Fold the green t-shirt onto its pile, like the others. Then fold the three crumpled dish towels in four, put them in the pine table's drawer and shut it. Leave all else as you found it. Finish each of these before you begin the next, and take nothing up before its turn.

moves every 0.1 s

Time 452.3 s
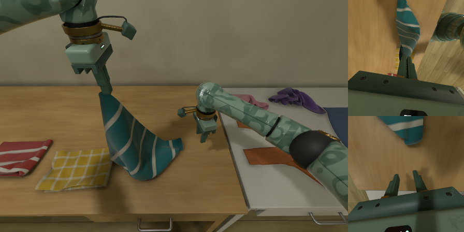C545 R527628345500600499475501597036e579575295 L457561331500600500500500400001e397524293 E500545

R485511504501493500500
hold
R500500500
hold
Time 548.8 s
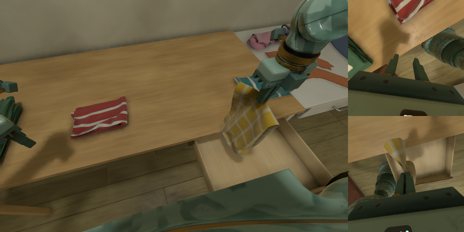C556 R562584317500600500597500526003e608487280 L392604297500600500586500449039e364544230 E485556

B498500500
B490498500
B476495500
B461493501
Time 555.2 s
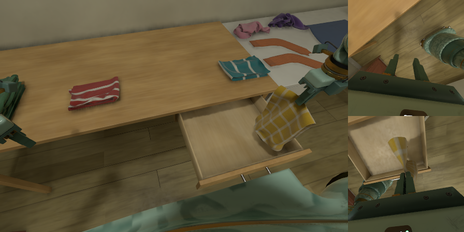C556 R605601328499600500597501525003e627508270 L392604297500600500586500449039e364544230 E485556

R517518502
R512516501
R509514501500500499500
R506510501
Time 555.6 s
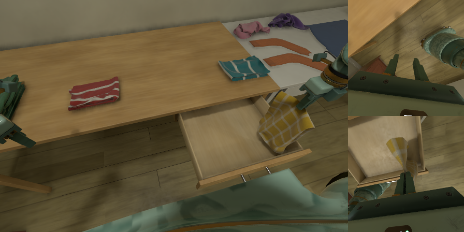C556 R611608329500600500597500525003e628513271 L392604297500600500586500449039e364544230 E485556

R503506500
hold
hold
R500499500
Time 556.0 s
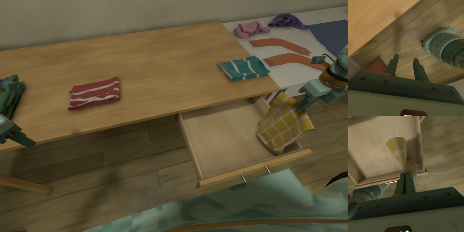C556 R612610329500600500597500525003e629514271 L392604297500600500586500449039e364544230 E485556

hold
hold
R497507498
R494514496501500499500
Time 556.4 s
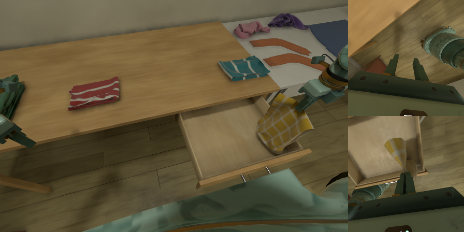C556 R611611328500600500597500525003e629515271 L392604297500600500586500449039e364544230 E485556

R490516495501500498500
R485515495501500497500
R480513494501500496500
R474511492501500495500
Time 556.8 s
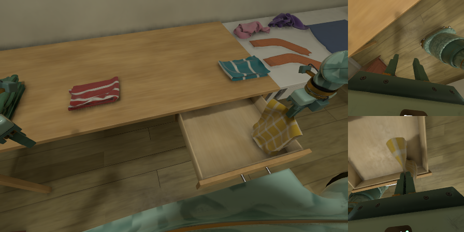C556 R605618326505600501597495525003e629520273 L392604297500600500586500449039e364544230 E485556

R469510491501500494500
R466512490502500493500e508562493
R469515490502501493500e505594483
R471517493502501493500
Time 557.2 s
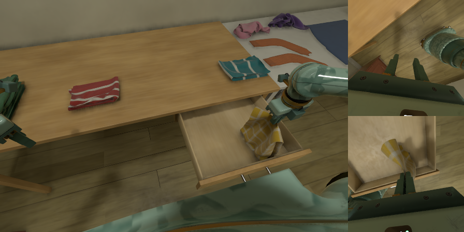C556 R592623323514599503596485525003e631545271 L392604297500600500586500449039e364544230 E485556

R472522492502501493500
R468525493502500493500
R468528492502499493500
R469529492502499493500
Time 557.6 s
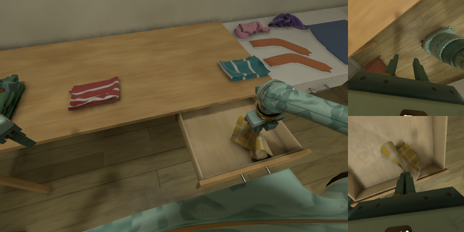C556 R579633320524597506594475524003e623572272 L392604297500600500586500449039e364544230 E485556

R471530491502500493500
R472531492502500493500
R473530492502500495500
R473529492501500496495
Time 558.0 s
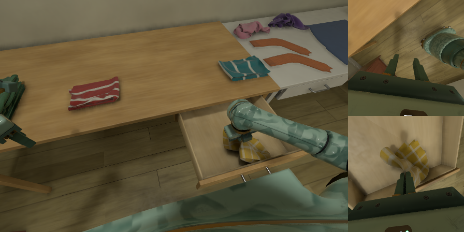C556 R567646317534594509591465523003e610588273 L392604297500600500586500449039e364544230 E485556

R474527492
R476526493501500499500
R484518495
R493507497
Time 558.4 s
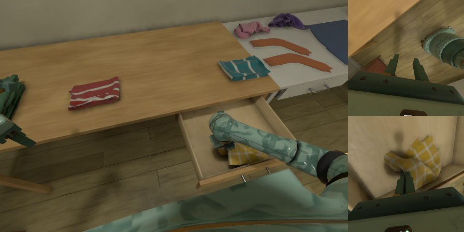C556 R558657314536593510590463523002e600597272 L392604297500600500586500449039e364544230 E485556

R499500499500499500500
hold
hold
hold
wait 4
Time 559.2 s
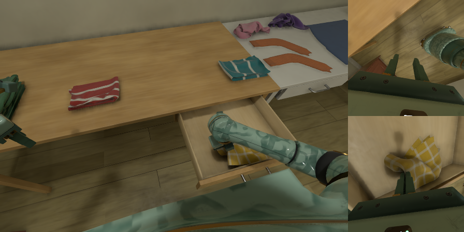C556 R557657314536593510590463523002e600597272 L392604297500600500586500449039e364544230 E485556

R489503497499500503500
R479506494498500506500
R474507493498500508500
R475507493498500508500
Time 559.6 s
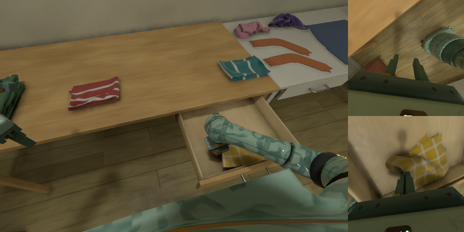C556 R550659312529595508592470524002e597599272 L392604297500600500586500449039e364544230 E485556

R476507493498500509500
R476508494498500510500
R477509494498500510500
R479509494498500509500
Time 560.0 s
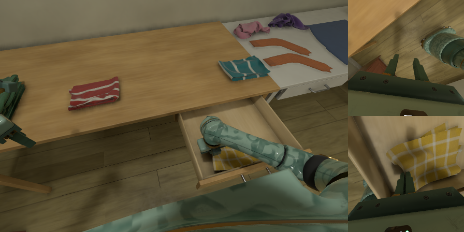C556 R540663310517598505595483525002e594601271 L392604297500600500586500449039e364544230 E485556

R482509495498500509500
R485510496498500508500
R488510497498500507500
R490509497498500507500
